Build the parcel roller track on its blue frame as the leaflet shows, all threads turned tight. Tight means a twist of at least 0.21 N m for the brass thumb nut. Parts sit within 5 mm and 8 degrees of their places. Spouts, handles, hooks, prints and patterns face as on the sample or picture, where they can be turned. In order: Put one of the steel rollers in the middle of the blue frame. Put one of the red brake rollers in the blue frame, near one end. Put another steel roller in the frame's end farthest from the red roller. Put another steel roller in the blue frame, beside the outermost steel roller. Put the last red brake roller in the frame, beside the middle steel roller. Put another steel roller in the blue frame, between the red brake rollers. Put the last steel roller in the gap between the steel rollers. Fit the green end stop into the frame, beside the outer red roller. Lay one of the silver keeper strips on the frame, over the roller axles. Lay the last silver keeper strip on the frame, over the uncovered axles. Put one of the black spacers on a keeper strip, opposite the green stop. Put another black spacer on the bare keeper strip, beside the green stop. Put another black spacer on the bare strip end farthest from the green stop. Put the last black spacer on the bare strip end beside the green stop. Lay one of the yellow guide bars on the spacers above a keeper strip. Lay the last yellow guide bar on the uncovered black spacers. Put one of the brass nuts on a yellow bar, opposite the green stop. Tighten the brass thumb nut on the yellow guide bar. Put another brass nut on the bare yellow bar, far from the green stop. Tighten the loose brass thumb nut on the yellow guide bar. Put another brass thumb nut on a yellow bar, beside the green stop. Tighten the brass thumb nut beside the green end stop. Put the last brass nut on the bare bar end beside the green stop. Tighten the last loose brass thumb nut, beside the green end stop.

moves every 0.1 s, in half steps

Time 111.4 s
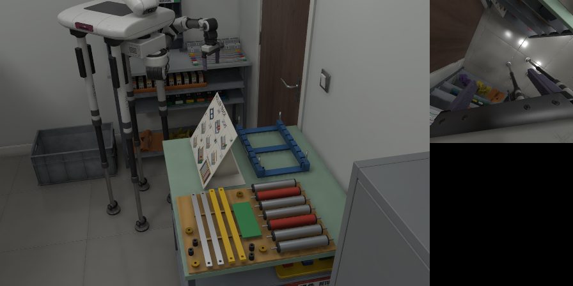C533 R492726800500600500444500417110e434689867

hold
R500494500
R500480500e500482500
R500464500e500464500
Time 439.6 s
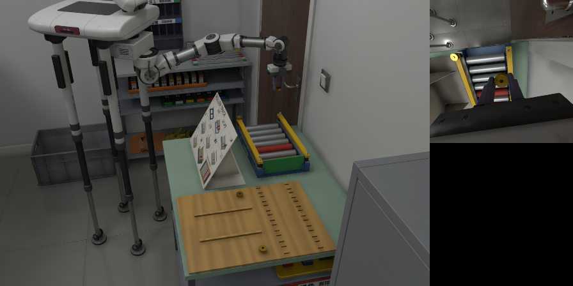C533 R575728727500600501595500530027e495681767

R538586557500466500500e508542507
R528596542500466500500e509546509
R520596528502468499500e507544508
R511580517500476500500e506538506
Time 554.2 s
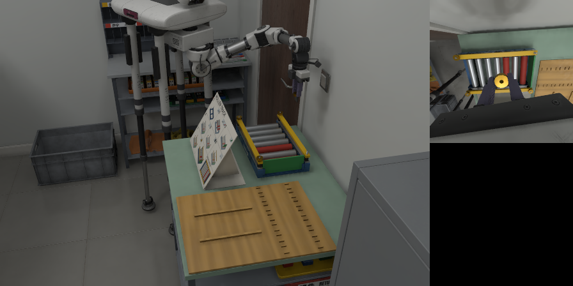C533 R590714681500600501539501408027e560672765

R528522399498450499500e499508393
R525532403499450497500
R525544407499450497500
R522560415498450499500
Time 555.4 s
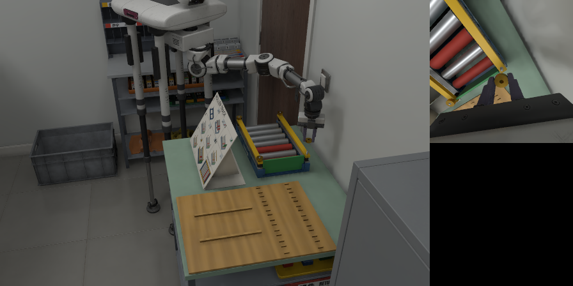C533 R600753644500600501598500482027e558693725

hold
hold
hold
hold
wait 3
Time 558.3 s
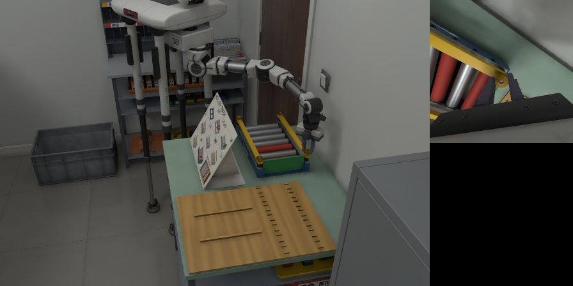C533 R600767644501600501576500435027e559701725

R499502497500604500500
R499502497500604500500
R499502497499604502500e499504502
R499502497499604502500
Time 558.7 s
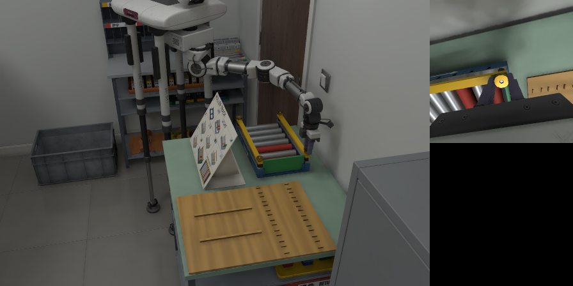C533 R600767644501600501512501401027e559702725

R499502497500604500500
R499502497500604500500e499504502
R498502496500604500500
R498502496500602500500
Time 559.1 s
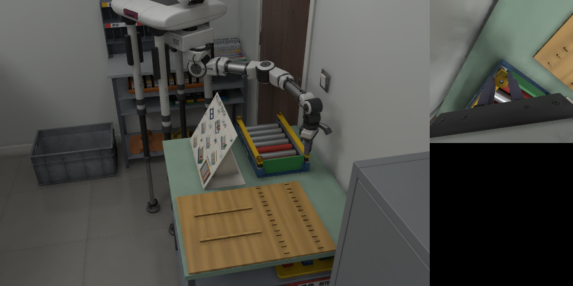C533 R600767644501600501442501418027e559702724

R498502496499602502500e499504502
R497502498499604502500
R497502498500604500500e500498500
R497502498500604500500
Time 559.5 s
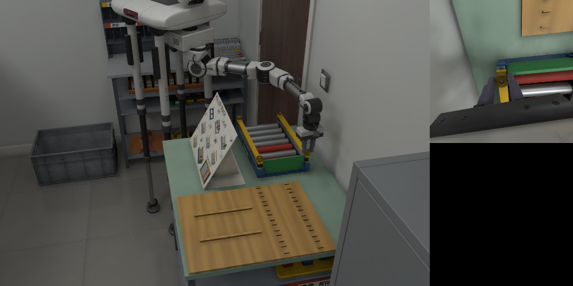C533 R600767644501600501405501469027e559703725

R497502498499604502500
R497502498499596502500
R498502499500562500500e500500504
R498502499500526500500
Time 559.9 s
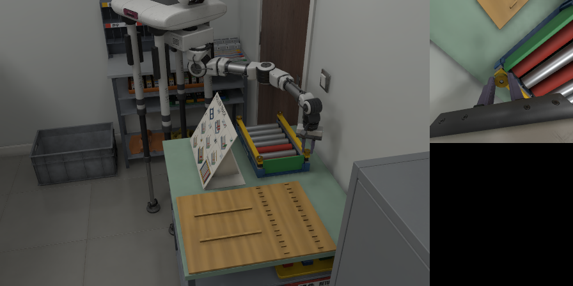C533 R599767644501600501405501531027e559704725

hold
hold
R500500500
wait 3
R500500500500500500513
hold
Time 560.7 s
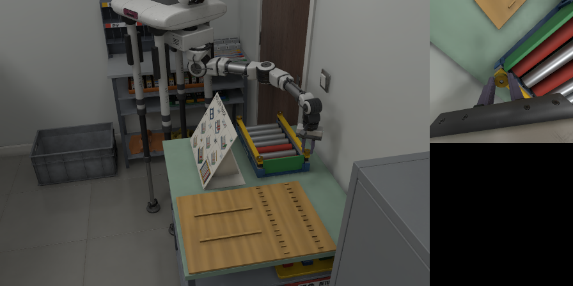C533 R599767644501600501406501533027e559703725

hold
hold
R500500500500496500500
R500500500499464502500
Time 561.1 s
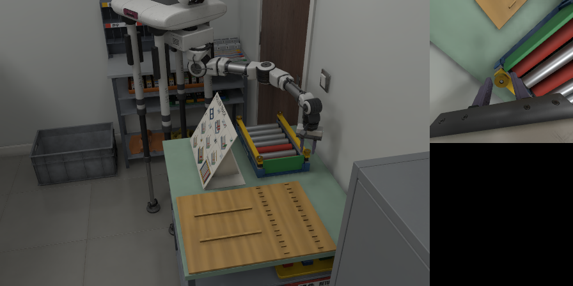C533 R599767644501600500405501530040e559703725

R498502499499422502500
R500502500500398500500e499494502
R500500500500392500500
R500498500500390500500
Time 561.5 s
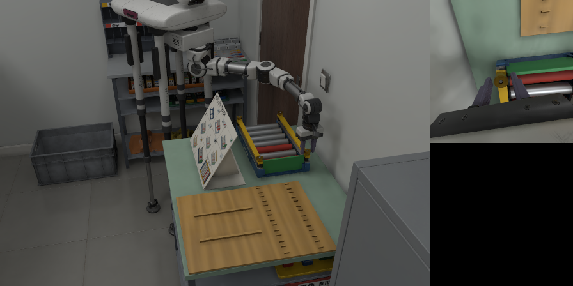C533 R599767644501600500405501470040e559703725

R499500502501388503500e499500502
R501502503502390501500
R502500501500390500500e500490500
R500500500500390500500
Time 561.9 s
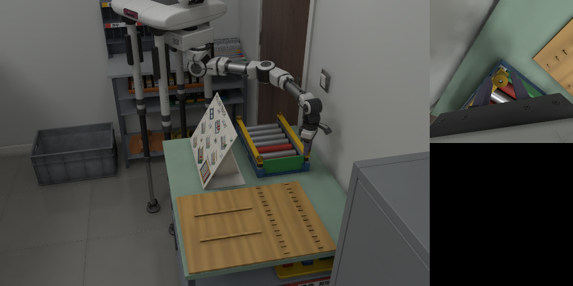C533 R599767644501600500463500407040e559702725

R500500500500390500500
R500502500500390500500
R500500500500390500500e500496500
R499500502500390500500
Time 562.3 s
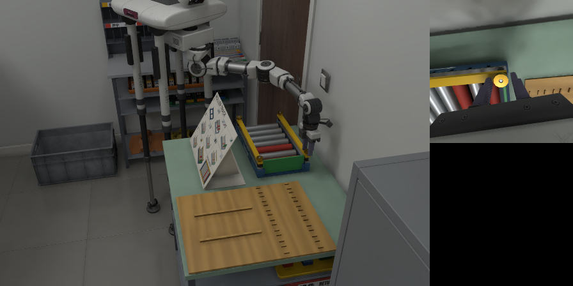C533 R599767644501600500530500405040e559702725

R500498500500390500500e498490499
R500500500500390500500
R500500500500392500500
R499502502500426500500
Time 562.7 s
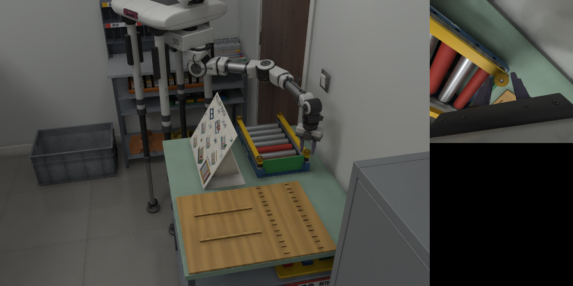C533 R599767644501600501592500461040e559701725

R500500500500466500500
Re498492499
R500500500500500500477
hold
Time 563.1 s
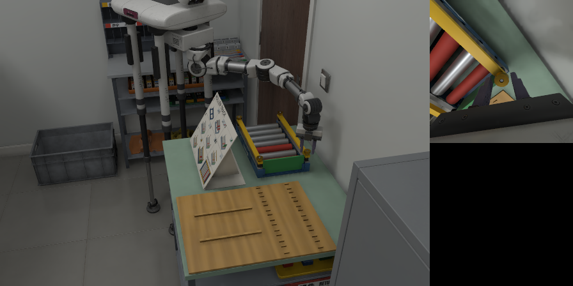C533 R599767644501600501595499468040e559700725

hold
hold
hold
hold
R497500501500504500490
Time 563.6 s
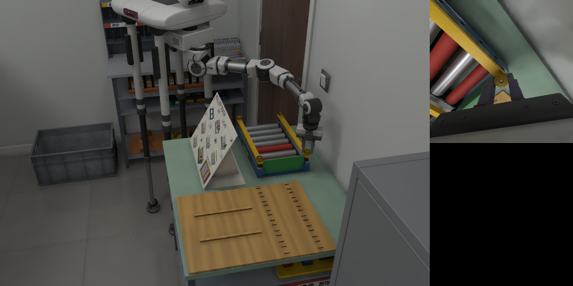C533 R600767644501600500594499467027e559700725

R497500501500536500500
R498500499500578500500
R498500499500604500500e500504500
R498500499500610500500
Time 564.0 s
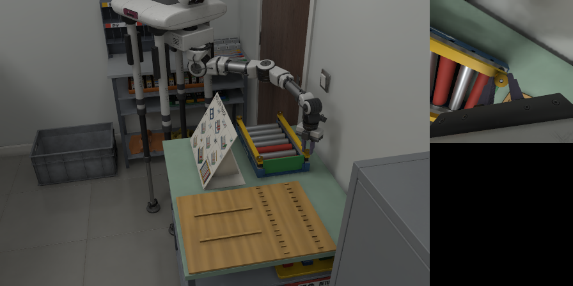C533 R600767644501600500571499429027e559701725

R498500499500612500500
R498500499500612500500e501504498
R498500499500612500500
R498500499500610500500
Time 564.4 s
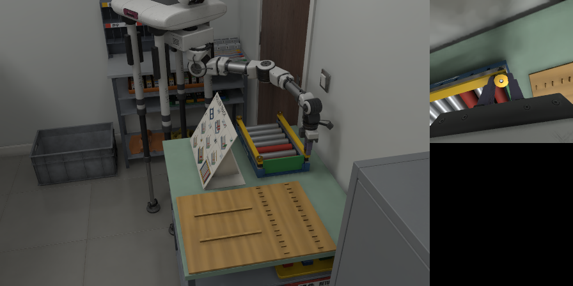C533 R599767644501600500499500400027e559702726

R498500499500610500500e500500496
R498500499500610500500
R498500499500612500500
R499500497500612500500
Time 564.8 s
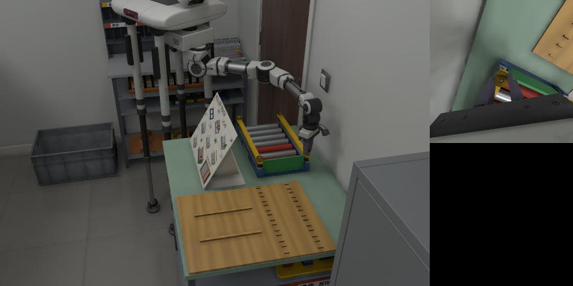C533 R600767644501600500436501423027e559703726

R497500498500610500500e500504496
R497500498500610500500
R497500498500612500500e500500496
R497500498500608500500
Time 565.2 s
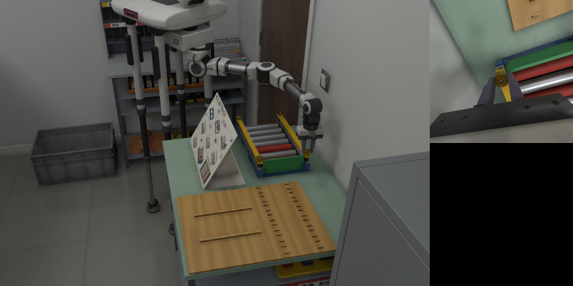C533 R600768644500600501400500501027e559704725

R497500498500576500500
R497500498500534500500
hold
hold
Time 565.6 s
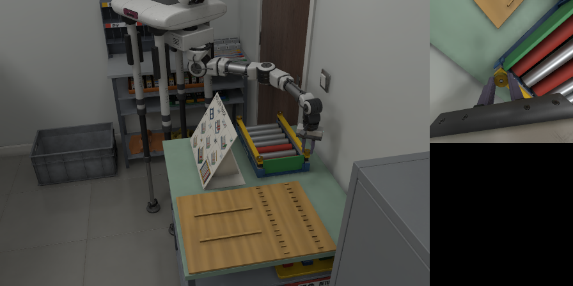C533 R600768644500600501406500535027e559704725

R500500500500500500500
hold
hold
hold
R500500500500500500500
hold
hold
hold
hold
R500500500500500500513
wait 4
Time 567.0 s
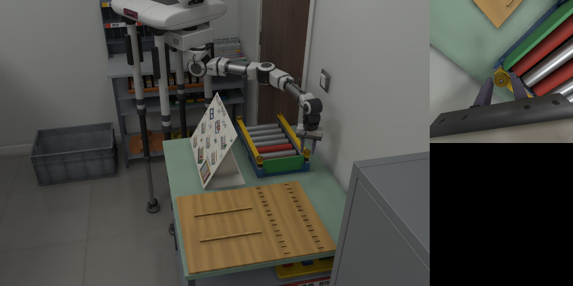C533 R600768644500600501406500535040e559704725

hold
R500500500500478500500
R498500499500438500500
R497500498500404500500e500500500
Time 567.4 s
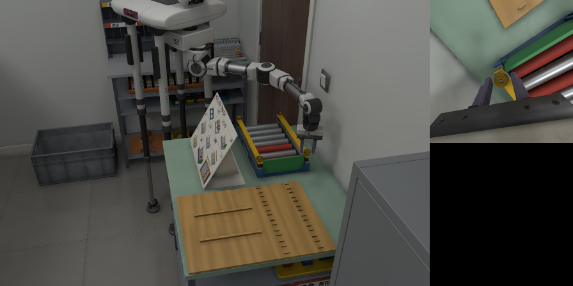C533 R599768644500600501400500508040e559705725

R498500499500392500500
R500500500500390500500e499494502
R500500500500390500500
R501498498500390500500
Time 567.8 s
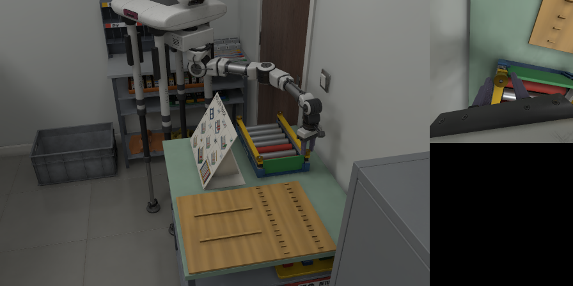C533 R599768644501600501424501435040e559704725

R501498498500390500500e498496499
R500502500500390500500
R500500500500390500500e499492502
R500500500499390502500
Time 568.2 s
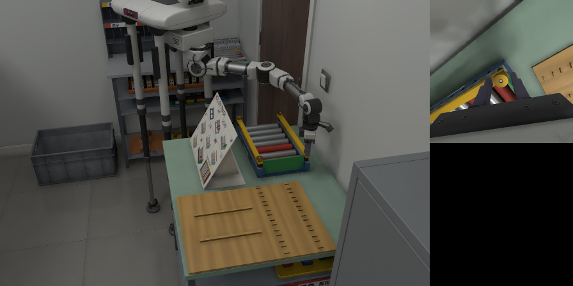C533 R599768644501600500492500400040e559704725

R502498501500390500500
R501502503500390500500e501492503
R499502502500390500500
R500500500500390500500
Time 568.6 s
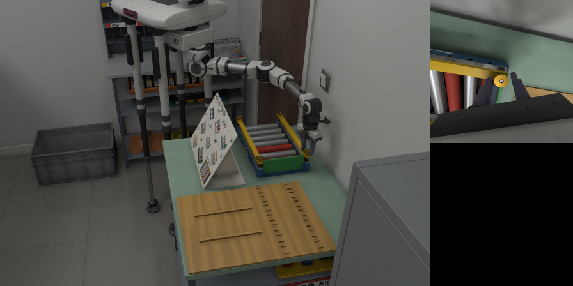C533 R600768644501600500557500418040e559702725

R500500500500390500500
R500500500500410500500e499492502
R499500502500450500500
hold
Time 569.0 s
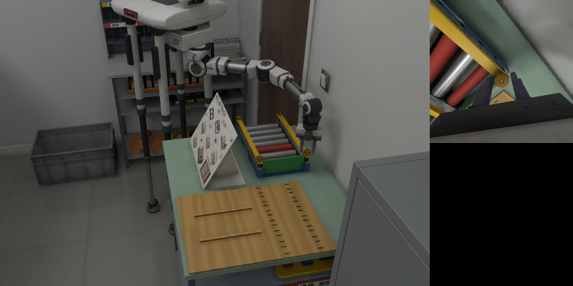C533 R599768644501600500594499466040e559701725

hold
R501500498500500500477
hold
hold
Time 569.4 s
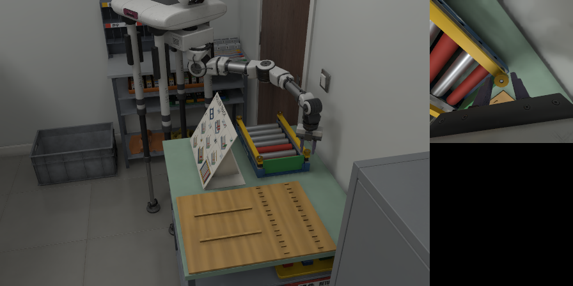C533 R600768644501600500594499466040e559701725

hold
hold
hold
hold
hold
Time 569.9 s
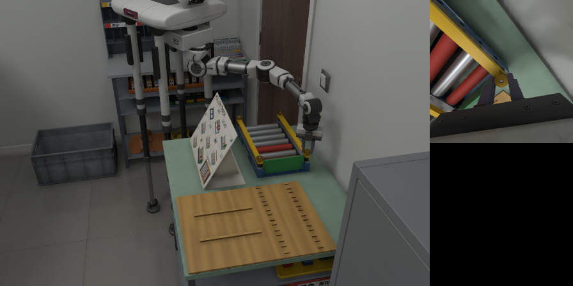C533 R600768644501600500594499466027e559701725

R499500502500520500500
R499500502500562500500
R500500500500596500500
R500500500500608500500e500504500
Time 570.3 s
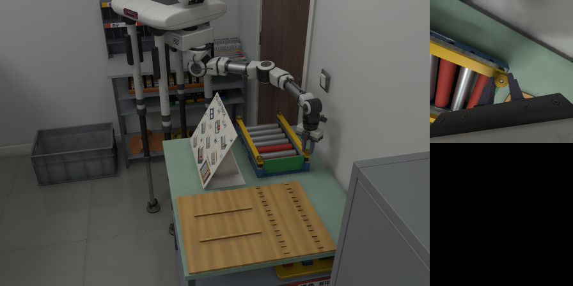C533 R600768644501600500575500434027e559703725

R500500500500610500500
R498500499500610500500
R498500499500610500500e500502500
R498500499500610500500
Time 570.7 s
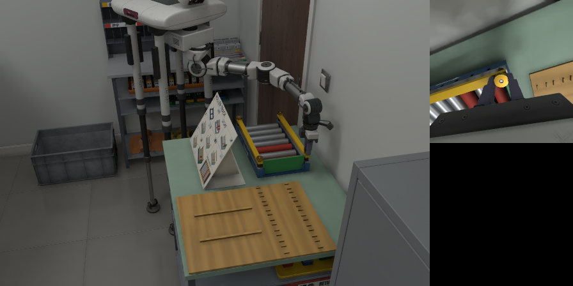C533 R600768644501600500497500400027e559703726

R500500500500612500500
R498500499500612500500e500502500
R498500499500610500500
R498500499500610500500
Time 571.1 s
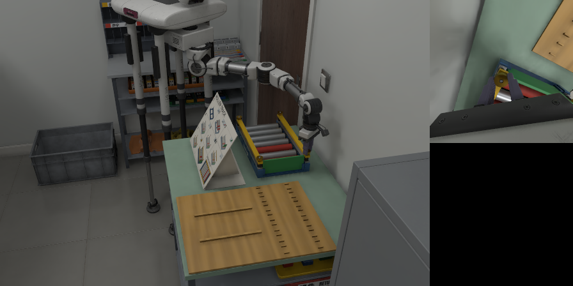C533 R600768644501600500434501425027e559704726

R498500499500610500500e499498497
R498500499500610500500
R498500499500610500500
R498500499500610500500
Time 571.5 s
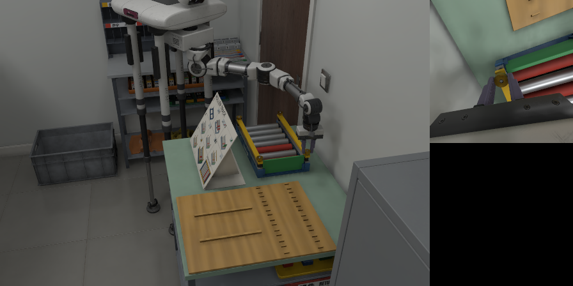C533 R600768644501600501400501503027e559704725

R497500498500590500500e499500502
R497500498500550500500
hold
hold
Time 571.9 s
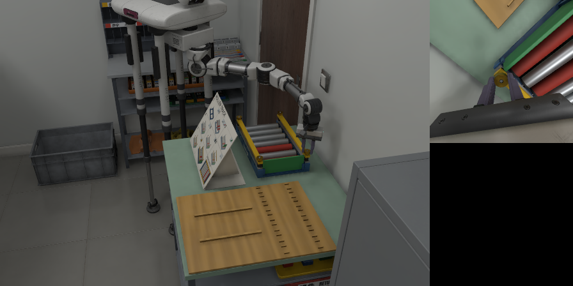C533 R600768644501600501406500534027e559705725

R500500500
hold
hold
hold
R498500499500500500513
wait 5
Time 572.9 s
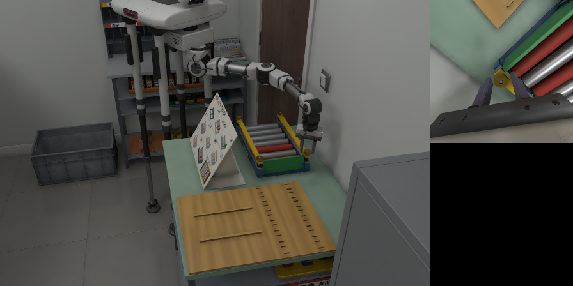C533 R599768644501600501406500534040e559705725

R502500501500498500500
R500500500500468500500
R498500499500426500500
R498500499500400500500e499494502
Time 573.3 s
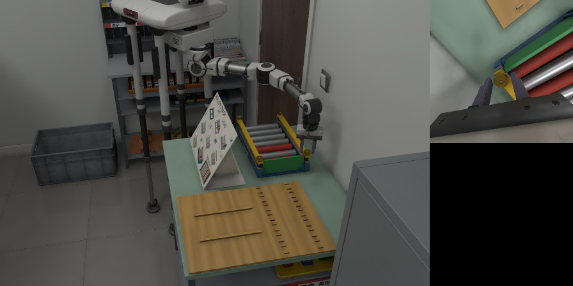C533 R599768644501600501401501511040e559705725

R500500500500392500500
R500498500500390500500
R500500500499390502500
R502500501500390500500e500496500
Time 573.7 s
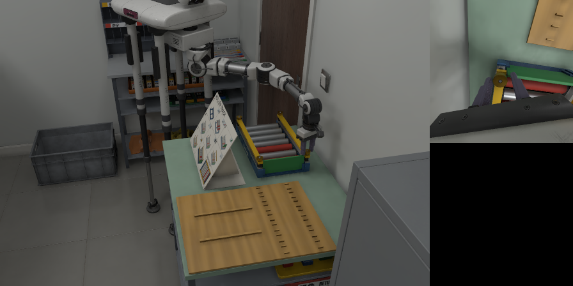C533 R599768644500600500421500438040e559705725

R502500501500390500500
R500500500500390500500e500494500
R500500500500390500500
R500500500500390500500e500496500
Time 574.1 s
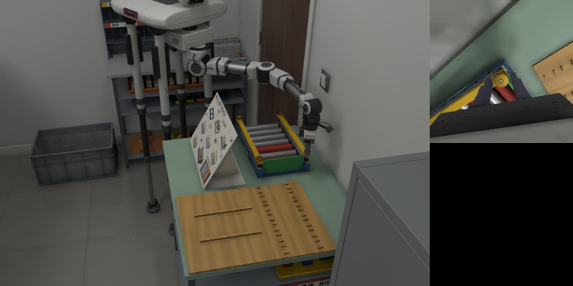C533 R599768644501600500478500402040e559704725

R500500500500390500500
R500500500500390500500e499496502
R500500500500390500500
R500500500500390500500e499492497
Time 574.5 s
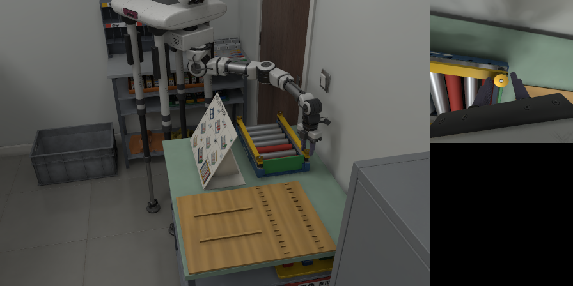C533 R599768644501600500562500421040e559703725

R499500502500390500500
R499500502500420500500
R500500500499462502500
hold
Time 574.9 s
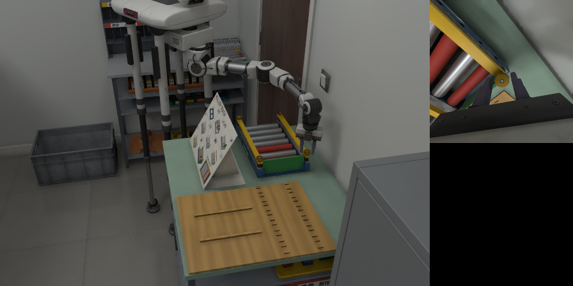C533 R599768644501600500594500466040e559703725

R500500500500500500477
hold
hold
R500500500
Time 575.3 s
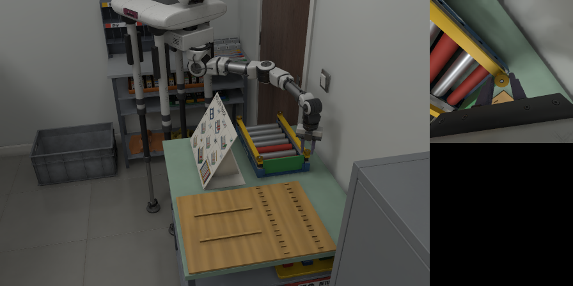C533 R600768644501600500594499466027e559703725

hold
hold
R497500501500502500490
R497500501500532500500
R497500501500574500500e501498498
